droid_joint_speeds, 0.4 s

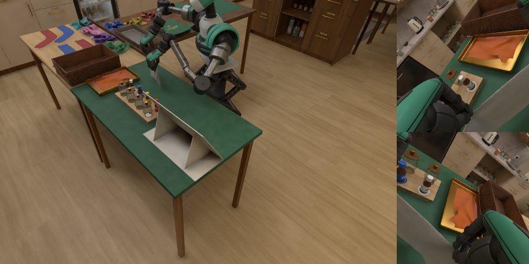R joints 100 53 -86 129 60 -81 71, 454 -93 985, 0 0 -100, 99 13 0, 0, tips 17 32 123, 24 45 124, 6 44 124, -10 43 56, -22 42 51. L joints 53 36 -38 129 38 -105 48, 457 108 983, 0 0 -100, -99 13 0, 0, tips 16 -43 123, 24 -47 124, 6 -43 123, -10 -43 56, -22 -42 51. Torso joints 231. Base. Camera 679 1525 1792, -25 -68 -69, -94 33 2

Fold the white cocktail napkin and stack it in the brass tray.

[0.01, -0.01, 0.00, 0.02, 0.00, -0.02, 0.02, 1.00, 0.000, 0.000, 0.000, 0.000, 0.000, 0.000, 0.000, 0.000, 0.000, 0.000, 0.000, 0.000, 0.000, 0.000, 0.000, -0.02, 0.02, 0.02, 0.03, 0.01, 0.00, 0.01, 1.00, 0.000, 0.000, 0.000, 0.000, 0.000, 0.000, 0.000, 0.000, 0.000, 0.000, 0.000, 0.000, 0.000, 0.000, 0.000, 0.000, 0.135, -0.161, -0.386]
